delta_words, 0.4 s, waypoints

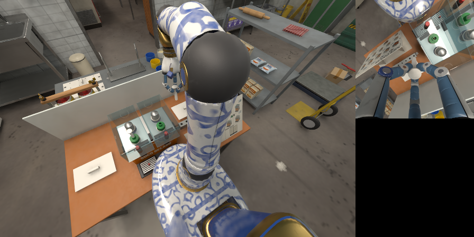R -13 408 429, 7 98 -17, -83 15 53, 9, tips 0 -14 146, 11 6 146, -10 6 146. Base. Camera 878, 0 84 55, 100 0 0

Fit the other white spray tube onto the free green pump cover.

R left 77 down 44 near 55 tipnear 2 ccw 2 close 9t500507497i491494495m510495495 B500500500
